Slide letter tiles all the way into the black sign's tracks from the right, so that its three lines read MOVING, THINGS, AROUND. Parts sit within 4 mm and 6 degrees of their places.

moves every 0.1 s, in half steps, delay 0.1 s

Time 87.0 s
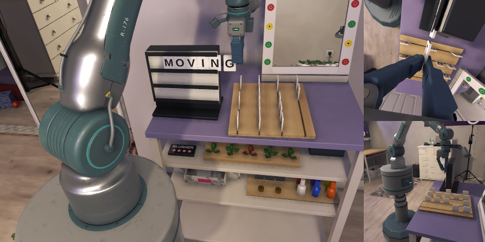C536 R535611475500600499525501597003e483503408

R493496498503504501500
R491496499
R489496499
R487498500
R488496502
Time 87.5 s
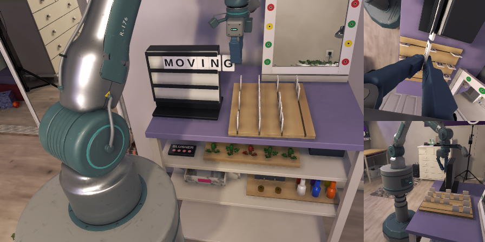C536 R533611475499600500527500596003e482502407

R490496501
R490498501
R488498502
R488498502
R488496502
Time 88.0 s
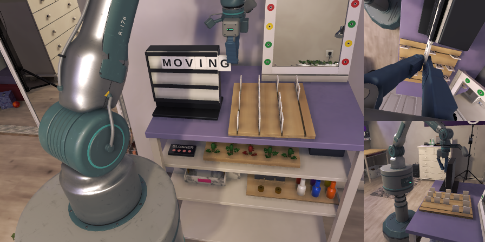C536 R531611476499600500527500596003e481501407

R488498502
R488498502
R487498500
R489496499
R489498499
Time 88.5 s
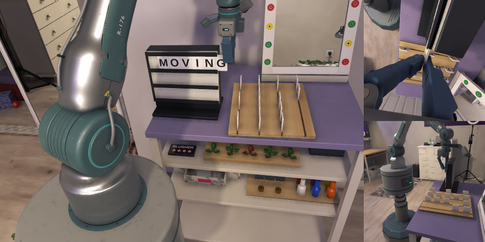C536 R528611477499600500527500596003e480501407

R487498500
R487498500
R488496502
R487498500
R487498500
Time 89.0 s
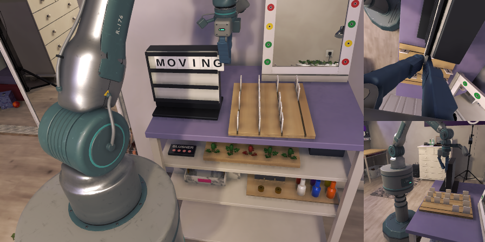C536 R525611477499600500527500596003e478500407

R489498499
R491498499
hold
R497496499
hold
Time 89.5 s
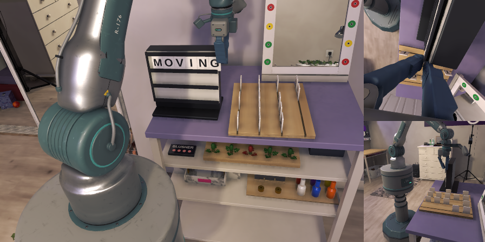C536 R523611478499600500527500596003e477500407

hold
hold
R499498498500500500512
hold
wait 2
R503498497
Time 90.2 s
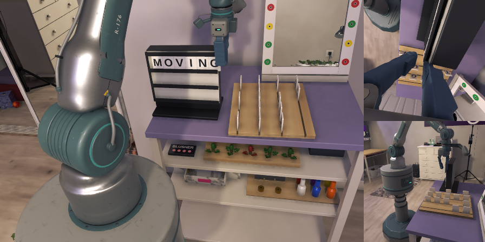C536 R523611478499600500527500596018e477500407

R508498498501500502500
R512500498504498511500
R514504498505498523500
R514506491509496533500
R510506486509496535500
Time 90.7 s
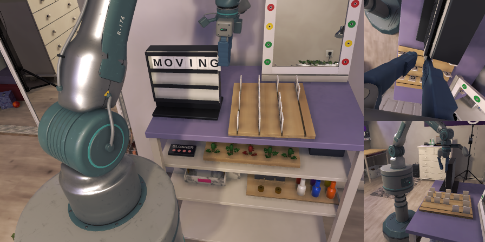C536 R525612478491600502526501597018e481502408

R501502483509496529500
R491500486506498517500
R491498490
R492498496501500502500
hold
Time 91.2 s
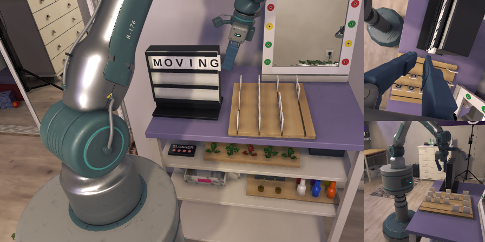C536 R526613475471595507523500597018e489505407

hold
hold
R496498499
R492498501
R488498502
R488498502
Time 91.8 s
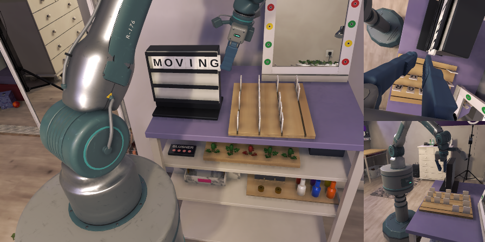C536 R525613475470595507523500597018e489505407

R488498502
R488498502
R488498502
R489498499
R491496499
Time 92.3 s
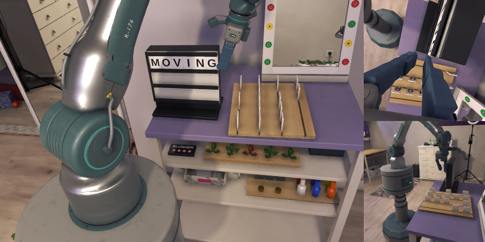C536 R522613476470595507523500597018e487504407

R494496500
R494498500
R494498500
R494498500
hold
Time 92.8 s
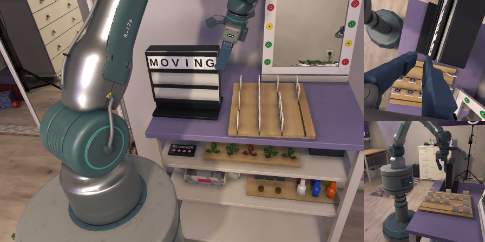C536 R520613476470595507523500597018e486504407

hold
R497498499
hold
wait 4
R508496498
R522496495
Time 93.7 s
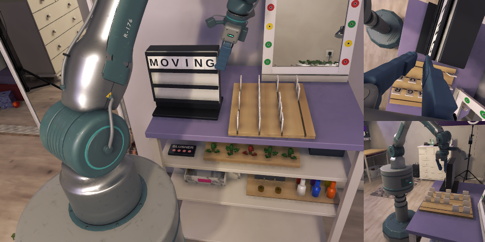C536 R520613476470595507524500597018e486504407

R542500499500504500500
R556504503499510498500
R556506511499520496500
R547506516500532494500
R538506521500538494500
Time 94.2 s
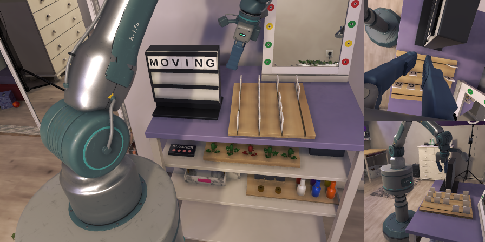C536 R531614477472596508531501595018e492508409

R535508522498538494500
R533510525496538495500
R531512526496538495500
R530512526498538492500
R528512527496536493500
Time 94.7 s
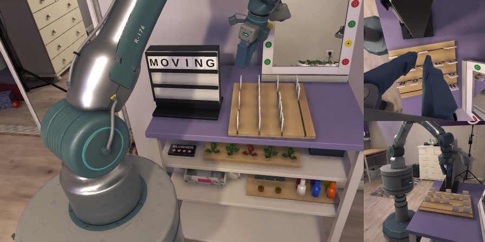C536 R541617483479597514559501581018e495512411

R526512527496536495500
R526516527496538495500
R526516527496538495500
R523516526495538497500
R523516526495538497500
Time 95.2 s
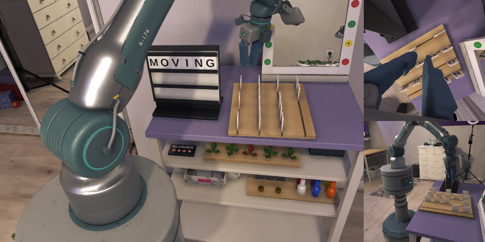C536 R548621490489598516583500555018e497517416

R523518526494536496500
R521520527494536496500
R521522525495538497500
R518524524495538497500
R518526524495538497500
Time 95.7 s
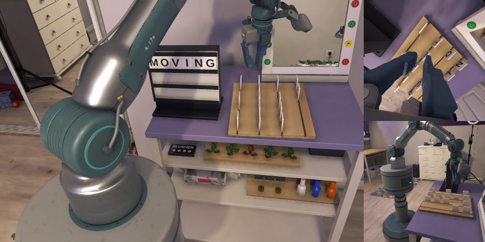C536 R555627498497599513597500524018e500525422

R516528522496538499500
R515532520496536499500
R512540519496530499500
R510548518496522499500
R506542511498512501500
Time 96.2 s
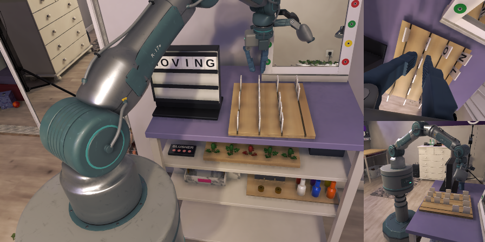C536 R560636504501600509599500487018e503537429

R503528503500504500500
R502512499
hold
hold
hold
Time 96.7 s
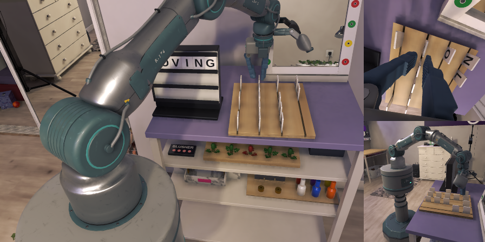C536 R561644506501600507598500482018e504543432

hold
R499506498
R499516498
R499528498
R497532499
R495532497
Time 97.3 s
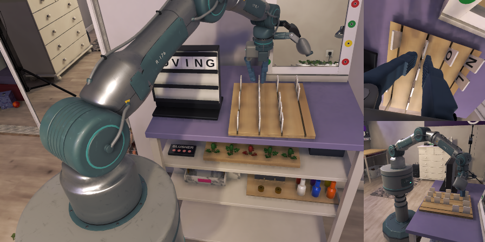C536 R561648506501600507598500482018e505545432

R493524498
R494514500
R496508499
hold
hold
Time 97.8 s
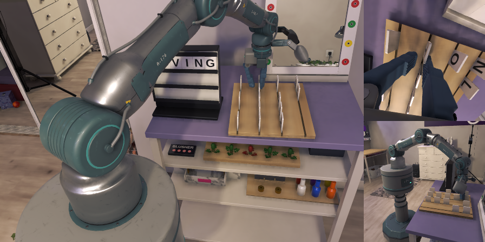C536 R560654506501600508598500482018e505548433

R499496498500500500482
hold
hold
hold
R497496499
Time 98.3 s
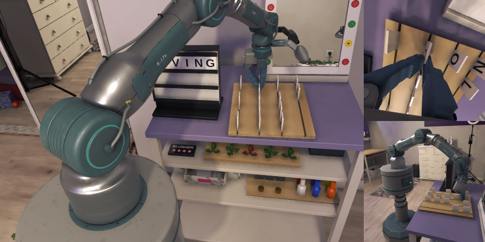C536 R560654506501600507598500482003e505548433

R497484499
R497468499
R497446497502496499500
R497430497502490499500
R498432494500478500500
